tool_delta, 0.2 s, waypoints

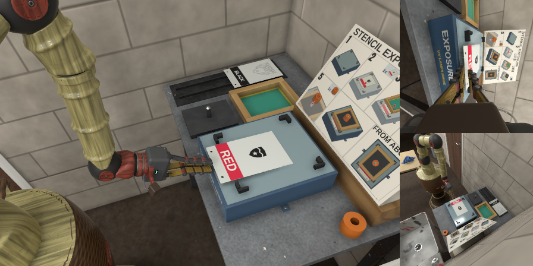R -46 681 509, 87 41 25, 40 -91 11, 8. Base. Camera 800, -6 73 68, 100 9 0

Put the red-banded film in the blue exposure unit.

R500501502500501500501 B500500500
